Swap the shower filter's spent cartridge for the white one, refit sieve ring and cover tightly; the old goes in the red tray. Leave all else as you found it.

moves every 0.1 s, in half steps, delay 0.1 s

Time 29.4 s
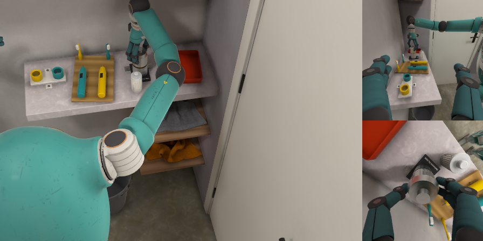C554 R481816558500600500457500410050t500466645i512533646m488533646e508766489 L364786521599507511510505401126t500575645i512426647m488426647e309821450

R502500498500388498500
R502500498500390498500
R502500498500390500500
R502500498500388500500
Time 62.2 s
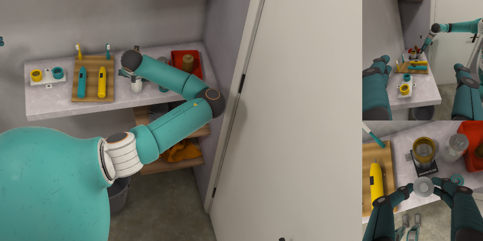C554 R478822536501587550600500497033t500475644i512525646m488526646e539770464 L364786521599507511510506401126t500575645i512426647m488426647e309821450

Rt500521492i500483495m500480494
R500496500
R500476500
R500452500498500500500
R501428504
R502414512498500500500t500523491i500481494m500479493
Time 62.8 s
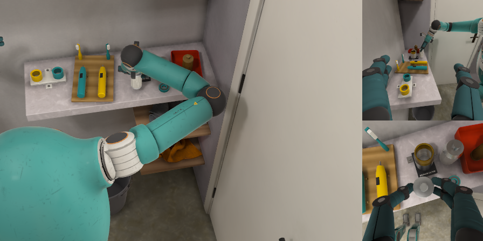C554 R478815536501587549600500498033t500475644i512525646m488526646e539767465 L364786521599507511510506401126t500575645i512426647m488426647e309821450

R504420536496500501500t500526489i500479493m500476492
R505438562t500529488i500476492m500474491
R506460580498500500500t500530486i500475491m500473490
R508478582498500500500
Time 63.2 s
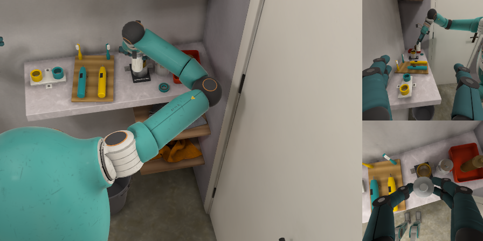C554 R479799546501588547600501497033t500475644i512525646m488526646e535762469 L364786521599507511510506401126t500575645i512426647m488426647e309821450

R506500560m500473490
R504514534500502500500
R502512514
R501504504
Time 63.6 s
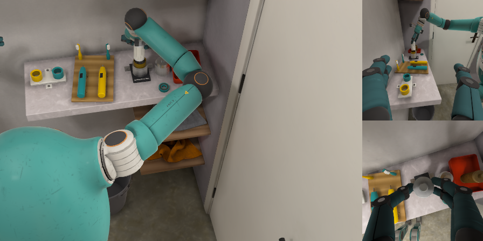C554 R480800557501589546600501497033t500475644i512525646m488526646e529762475 L364786521599507511510505401126t500575645i512426647m488426647e309821450

hold
hold
hold
R500516502
R500532502
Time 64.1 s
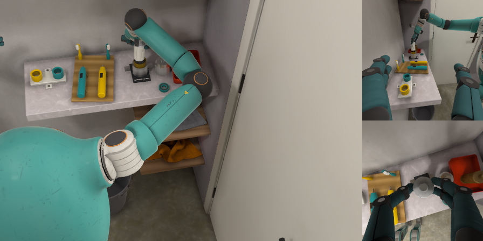C554 R480800557501589546600500497033t500475644i512525646m488526646e529763476 L364786521599507511510506401126t500575645i512426647m488426647e309821450

R500536502
R500526502
R500522498
hold
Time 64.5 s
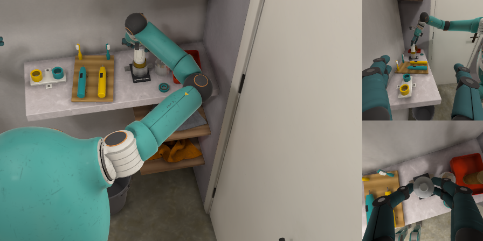C554 R480805558501588548600501496033t500476644i512525646m488526646e529765475 L364786521599507511510506401126t500575645i512426647m488426647e309821450

hold
hold
R498536500
R498552500
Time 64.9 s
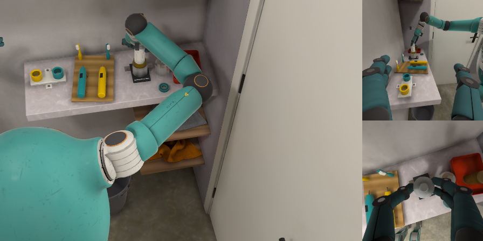C554 R481805558501588548600501496032t500476644i512525646m488526646e529765475 L364787521599507511510505401126t500575645i512426647m488426647e309821450

R498560500
R498558500
R500556500
R500552500
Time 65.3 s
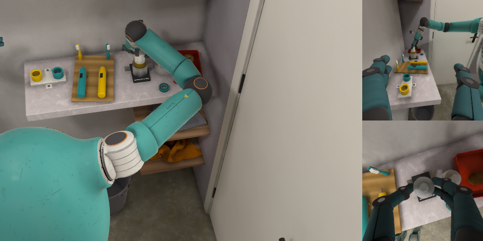C554 R480814558502588547600500496033t500476644i512525646m488526646e529769475 L364786521599507511510506401126t500575645i512426647m488426647e309821450

R500546500
R500544500
R500534500
hold
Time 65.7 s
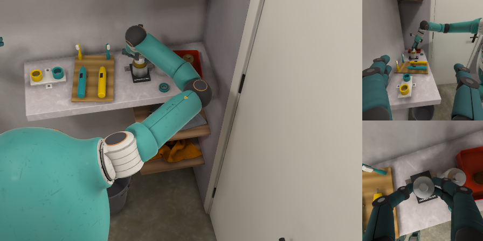C554 R480818558502588548600500496032t500476644i512525646m488526646e529771475 L363786520599507511510506401126t500575645i512426647m488426647e309821450

hold
hold
R500518500
R500506500t500523491i500482494m500480494
R500504500t500508498i500493499m500493499
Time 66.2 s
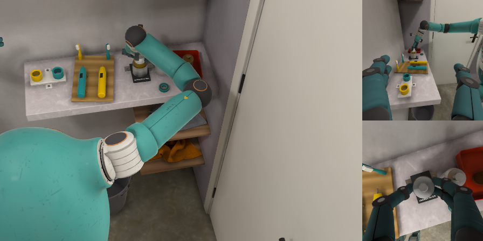C554 R480818558502588548600500497032t500476644i512525646m488526646e529771475 L363787520599507511510505401126t500575645i512426647m488426647e309821450

Rt500499500i500501500m500501500
Rt500498500i500502500m500502500
Rt500497500i500503500m500503500
Rt500497500i500504500m500504500
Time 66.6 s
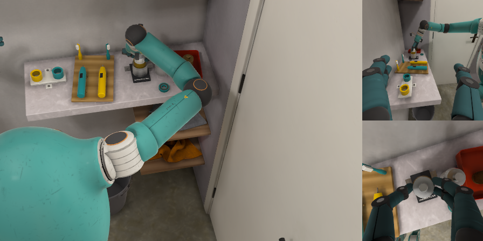C554 R480817557502588547600500497037t500473644i512527646m488528646e529771475 L364786521599507511510506401126t500575645i512426647m488426647e309821450

Rt500493500i500507500m500506500
Rt500494501m500504500
Rt500495501
Ri500502501m500501501
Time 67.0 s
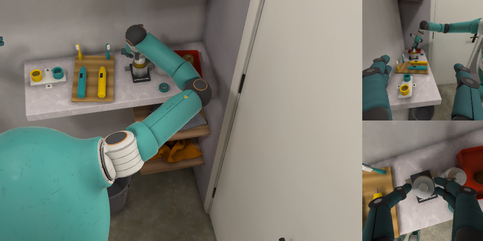C554 R480818557501589546600500497048t500468644i512532646m488533646e529771475 L364786521599507511510506401126t500575645i512426647m488426647e309821450

hold
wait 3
R500504500
hold
hold
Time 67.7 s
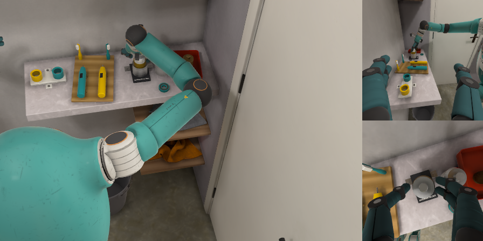C554 R480818557501589546600500497051t500466645i512534647m488534647e529771475 L364786521599507511510506401126t500575645i512426647m488426647e309821450

hold
R500478500494504499500
R500454500488508500500
R504434497484514501500
R512436490480518501500t500497501i500502500m500502500
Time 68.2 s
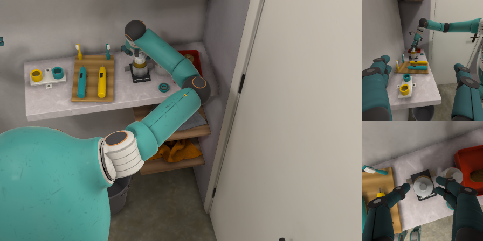C554 R480813557502590543600500494051t500466645i512534647m488534647e528768476 L364786521599507511510506401126t500575645i512426647m488426647e309821450

R532464476478520504500
R550504463477522506500
R563532454479520506500t500499500
R565544452481518505500
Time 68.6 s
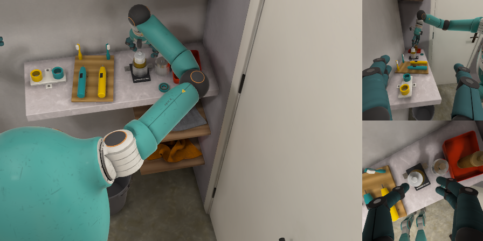C554 R487806552505596527598501479055t500463646i512536647m488535647e527764477 L363786521599507511510506401126t500575645i512426647m488426647e309821450

R564550450481518505500
R559552453479520506500
R545564466479520506500e515512483
R529572481481518505500
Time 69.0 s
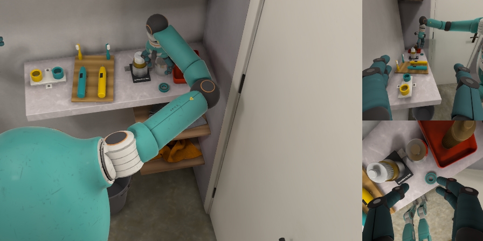C554 R501816541504599512594501465056t500463646i512536647m488535647e535766469 L364786521599507511510506401126t500575645i512426647m488426647e309821450

R515566493485514507500
R504552499491510506500
R500528500494506501500
R498508500498502500500
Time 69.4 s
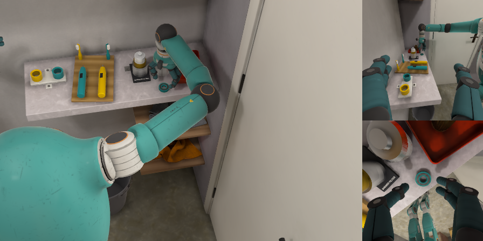C554 R505830538500600501589500455056t500463646i512536647m488535647e535771469 L364786521599507511510505401126t500575645i512426647m488426647e309821450

hold
R500500500
R500502502t500503500i500496500m500497500
R500514502t500504499i500497499
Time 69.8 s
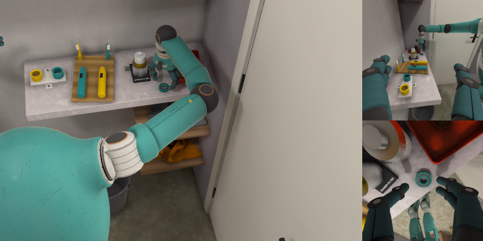C554 R504831538500600500589500454056t500463646i512536647m488535647e534771470 L364786521599507511510506401126t500575645i512426647m488426647e309821450

R500528502t500503500i500497500
R500534502t500504499i500497499m500497499
R500528502502500498500t500501500i500499500m500499500
R500516500
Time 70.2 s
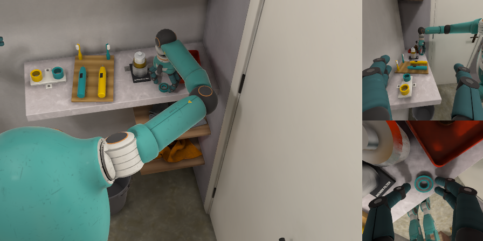C554 R504837539500600500589500454048t500467645i512532646m488532646e534773470 L364786521599507511510506401126t500575645i512426647m488426647e309821450

hold
Rt500499500
R502502500t500504500i500496500m500496500
Ri500490500m500495500
Rt500505500i500496500m500495500
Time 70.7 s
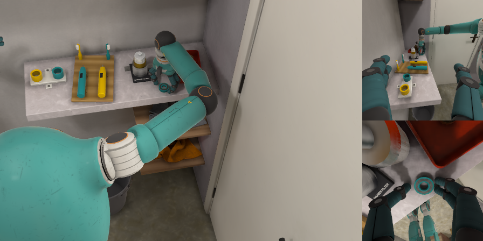C554 R504838539501600500589500454047t500467645i512532646m488531647e534774470 L364786521599507511510506401126t500575645i512426647m488426647e309821450

Rt500505500i500496500m500495500
Rt500505500i500496500m500495500
Rm500495500
Rt500499500i500501500m500495500
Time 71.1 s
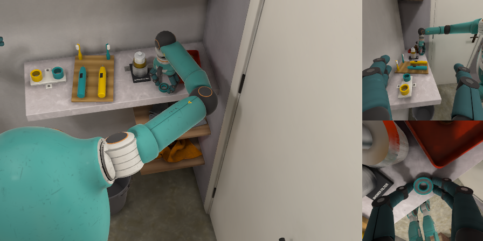C554 R505838539501600500589499454037t500473645i512526646m488528647e534774470 L364786521599507511510506401126t500575645i512426647m488426647e309821450

Rt500502500i500499500m500499500
Rt500507498i500496499m500496499
Rt500512497i500492498m500493498
Ri500491498m500492498
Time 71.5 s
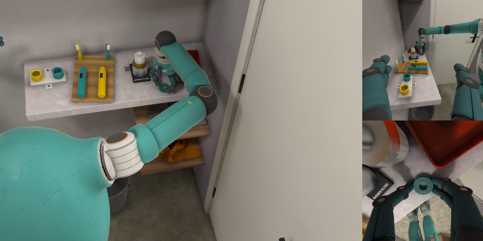C554 R505838539501600500589499454036t500473646i512526647m488527647e534774470 L364786521599507511510506401126t500575645i512426647m488426647e309821450

Rt500511497m500491498
Ri500491498
hold
Ri500491498
R500498500500502502500
R500476500500506502500
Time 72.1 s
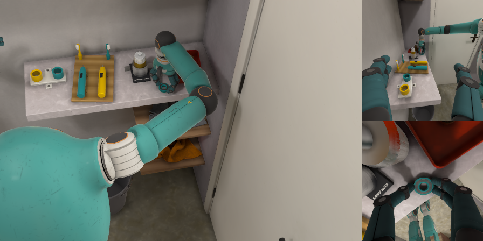C554 R505838539501600500589500454034t500475645i512525646m488527646e534774470 L364786521599507511510506401126t500575645i512426647m488426647e309821450

R500448500500508500500
R498420500500512500500
R494406503500516500500
R480406516500518500500
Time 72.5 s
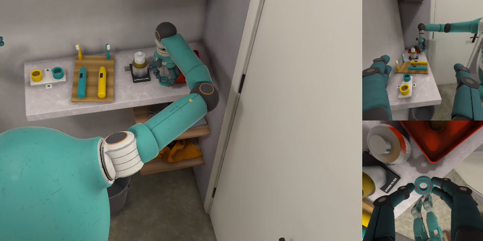C554 R504825539500600500585500447034t500475645i512525646m488526646e534770470 L364786521599507511510506401126t500575645i512426647m488426647e309821450

R462416529500520500500
R443438547498520500500
R429458557498518500500
R424472562500518498500
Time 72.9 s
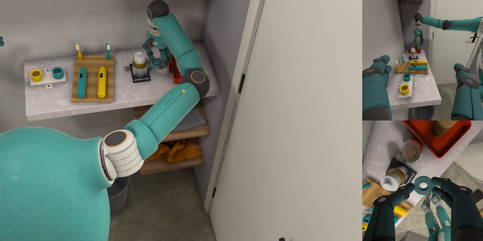C554 R495809547500600500576500435034t500475645i512525646m488526646e527763477 L364786521599507511510506401126t500575645i512426647m488426647e309821450

R427480559502516500500
R447498544502514500500
R470514526500510500500
R488514512
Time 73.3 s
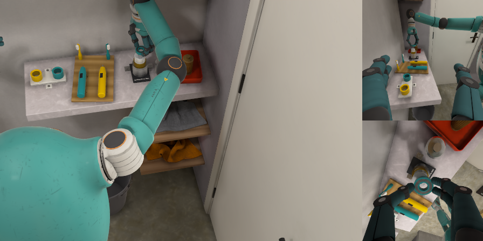C554 R481807557500600500568500427034t500475645i512525646m488526646e509761488 L363786521599507511510506401126t500575645i512426647m488426647e309821450

R496504503502502500500
R500500500
hold
R500502500
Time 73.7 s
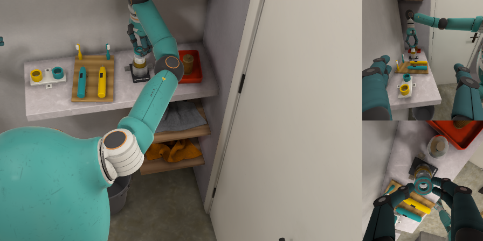C554 R481808558501600500567500426034t500475645i512525646m488526646e507761489 L364786521599507511510506401126t500575645i512426647m488426647e309821450

R500512500
R502522502
R502526502
R500522500t500508498i500493499m500493499
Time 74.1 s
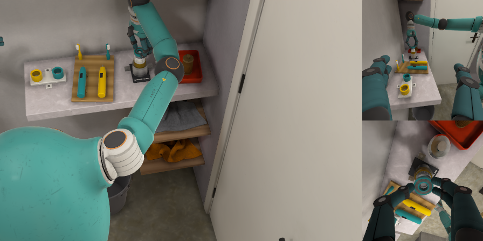C554 R481811558500600500567500426034t500475645i512525646m488526646e507762489 L364786521599507511510506401126t500575645i512426647m488426647e309821450

Rt500503500i500498500m500498500
R500504500t500499500i500501500m500501500
Rt500498500i500502500m500502500
Rt500497500i500503500m500503500
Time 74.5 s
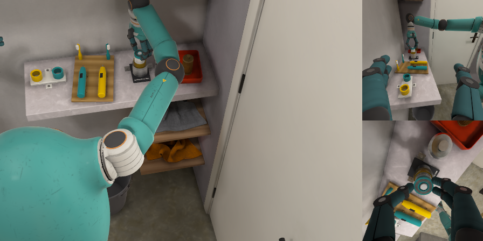C554 R481813558500600500567500426036t500474646i512526647m488527647e507764489 L364786521599507511510506401126t500575645i512426647m488426647e309821450

Rt500496500i500504500m500504500
R500500500t500493500i500506500m500506500
Rm500504500
Rt500496500m500502500
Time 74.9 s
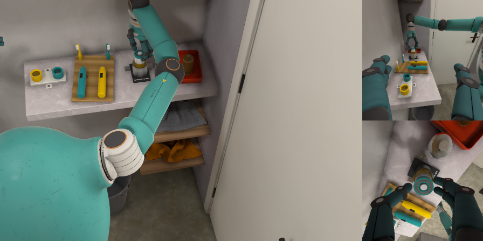C554 R481813558500600500567500426046t500468646i512531647m488532647e507764489 L364786521599507511510506401126t500575645i512426647m488426647e309821450

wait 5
R500498500
hold
hold
hold
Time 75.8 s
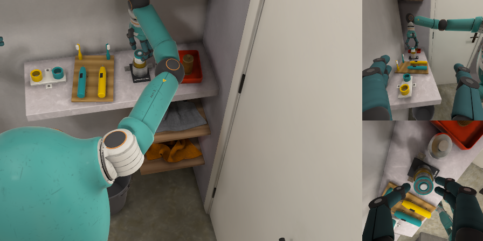C554 R481813558500600500567500426050t500466646i512533647m488533647e507764489 L364786521599507511510506401126t500575645i512426647m488426647e309821450

R500486500498508500500
R504474501498518500500t500496500i500504500m500504500
R517480503500528502500t500488500i500512500m500512500
R535496504500534500500
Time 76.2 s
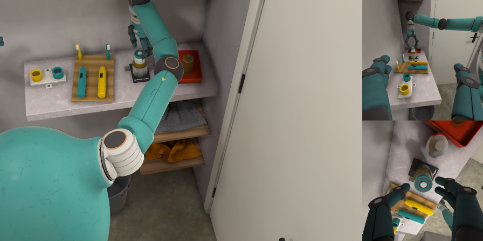C554 R481809559500600500560500420053t500464646i512534647m488534647e507762489 L364786521599507511510506401126t500575645i512426647m488426647e309821450

R548508506500536500500
R552514509500536500500
R554518509500538500500
R554518509500536500500
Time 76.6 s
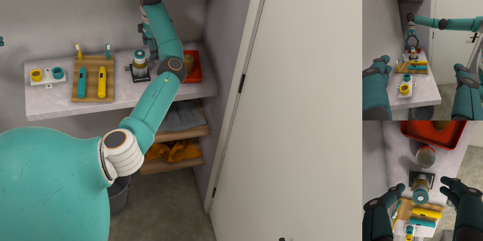C554 R492811560500600500537500407073t500455646i512544647m488544647e509762488 L364786521599507511510506401126t500575645i512426647m488426647e309821450

R552518509500536500500
R546518506500534500500
R529522505500528500500
R513524504500520500500
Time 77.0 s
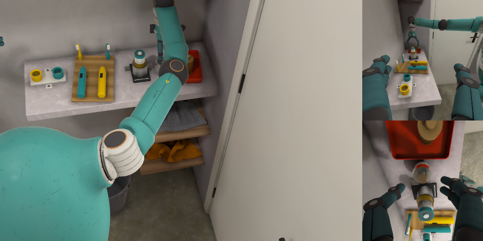C554 R502815561500600500511500401073t500454646i512544647m488544647e510763488 L364786521599507511510506401126t500575645i512426647m488426647e309821450

R502516502500510500500
R500504500500504500500
hold
hold
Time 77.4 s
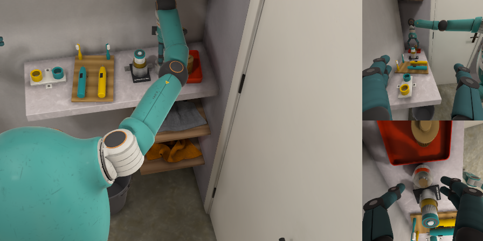C554 R503818562499600500504500400073t500454646i512544647m488544647e510765488 L364786521599507511510506401126t500575645i512426647m488426647e309821450

R500522500t500503500i500497500m500497500
R500542500t500506500i500496500m500496500
R500550500500500498500t500503500i500497500m500497500
R500544500t500507500i500494500m500494500
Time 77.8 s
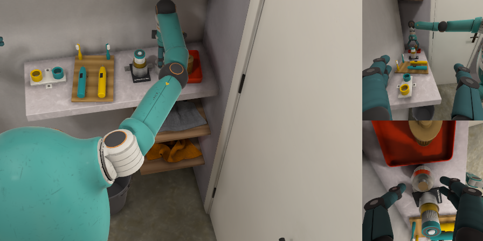C554 R503824562500600499504499400067t500458646i512542647m488542647e510767488 L364786521599507511510505401126t500575645i512426647m488426647e309821450

R500542500t500499500i500500499m500499500
R500538500i500501500m500501500
R500522500i500502500m500502500
R500508500
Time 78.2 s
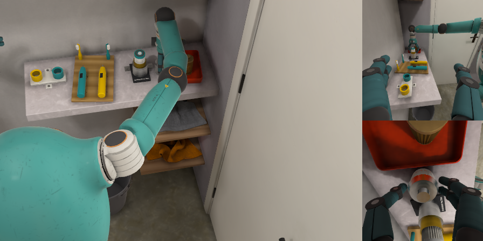C554 R503832562500600499504499400065t500458646i512541646m488540647e510771488 L364786521599507511510506401126t500575645i512426647m488426647e309821450

hold
Rt500504500i500496500m500496500
Rt500512500i500488500m500488500
Ri500488500
Rt500503500i500497500m500497500
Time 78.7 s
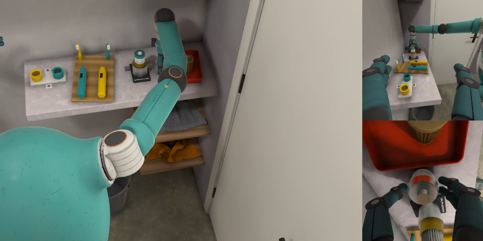C554 R503833562500600500504500400060t500461646i512538647m488538647e510772487 L364786521599507511510506401126t500575645i512426647m488426647e309821450

Rt500513497i500491498m500491498
Rt500527491i500482495m500481495
Rt500535486i500474492m500474492
Rt500533488i500475493
Rt500534487i500472492m500471492
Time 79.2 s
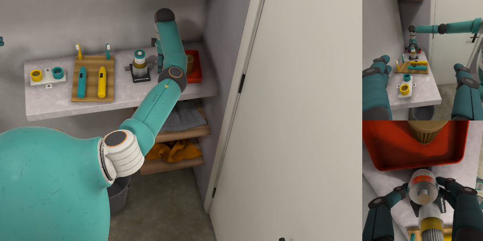C554 R503832562500600500504500400050t500467645i512533646m488534647e510772487 L364786521599507511510506401126t500575645i512426647m488426647e309821450

hold
hold
R500490500502490500500
R500478500502480500500
R500468500500472500500
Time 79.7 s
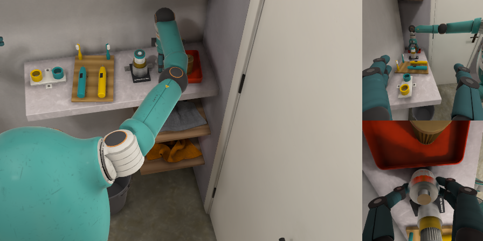C554 R503831562501600500509500400049t500467645i512533646m488534647e511772487 L364786521599507511510506401126t500575645i512426647m488426647e309821450

R500464498500466500500
R500460498500464500500
R500458500500464500500
R500460500500464500500
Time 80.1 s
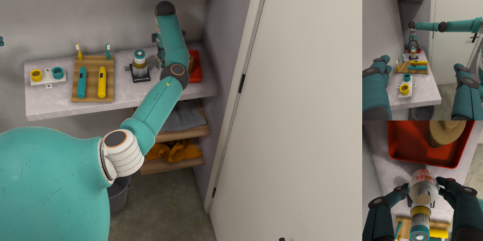C554 R503823562500600500533500406049t500467645i512533646m488534647e512768487 L364786521599507511510506401126t500575645i512426647m488426647e309821450

R500462500500464500500
R500460498500462500500
R500460500500462500500
R500460500500464500500
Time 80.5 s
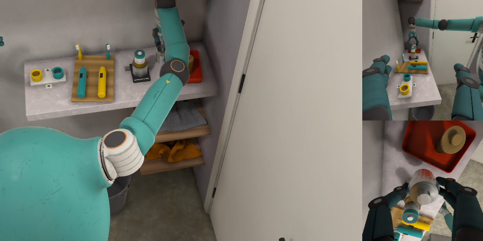C554 R503814562500600501558500419049t500467645i512533646m488534647e511763487 L364786521599507511510506401126t500575645i512426647m488426647e309821450

R498462500500464500500
R498462498500464500500
R493466497500464500500
R487472498500464500500
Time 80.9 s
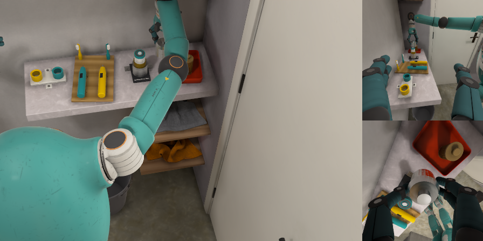C554 R503806562500600500578500438049t500467645i512533646m488534647e510759488 L364786521599507511510506401126t500575645i512426647m488426647e309821450

R481478495500462500500
R473482495500464500500
R468488493500464500500
R464492492500464500500
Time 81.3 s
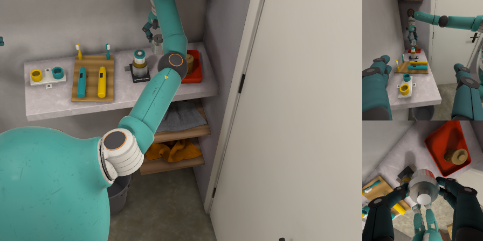C554 R498802561500600500592500461049t500467645i512533646m488534647e510756488 L364786521599507511510506401126t500575645i512426647m488426647e309821450

R462494492500464500500
R462494492500462500500
R460494493500462500500
R462492492500464500500
